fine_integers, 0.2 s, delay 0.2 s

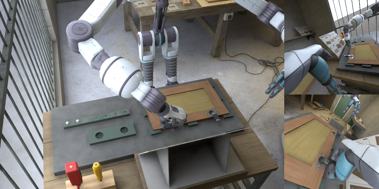R 719 -185 67, 2 -5 -100, 7 100 -5, 6, tips 24 38 132, 27 75 135, 9 55 79. L 712 318 191, -4 -42 -91, -55 76 -33, 119, tips 21 14 152, 30 -130 154, 6 -130 154. Base. Camera 1407 -522 1078, -67 18 -72, 26 96 0
71896,-18486,6691,1016,31206,-781,589,2435,3840,13240,2670,7451,13489,854,5487,7918,71246,31804,19127,8316,-27960,6018,11900,2139,1353,15193,2989,-12962,15359,579,-13014,15447,0,0,0

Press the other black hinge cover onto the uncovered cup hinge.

71867,-18638,6394,1021,31276,1296,0,2440,4339,13072,2763,6911,13258,853,5488,7907,71228,31801,19100,8316,-27960,6017,11900,2134,1349,15194,2995,-12956,15361,580,-13007,15449,-8,2,1
